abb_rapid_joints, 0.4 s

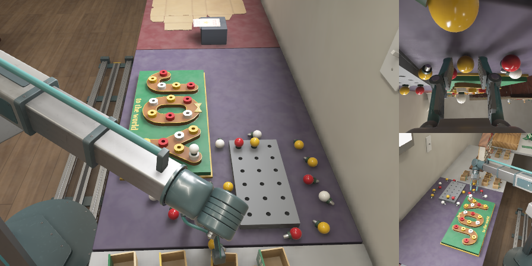R joints 78 81 141 141 27 -107 48, 278 -602 782, 33 50 -80, -83 56 0, 39. Torso joints 593. Base. Camera -62 -899 1457, 54 49 -69, 67 -74 0
MoveAbsJ [78.0,80.7,140.9,140.9,26.7,-106.7,47.5], vmax, fine, tool0;
g_MoveTo 38.8;
Set_torso [592.9];
Set_base [0.0,0.0,0.0];

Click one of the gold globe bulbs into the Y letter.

g_MoveTo 0.0;
Set_base [0.1,0.1,0.0];
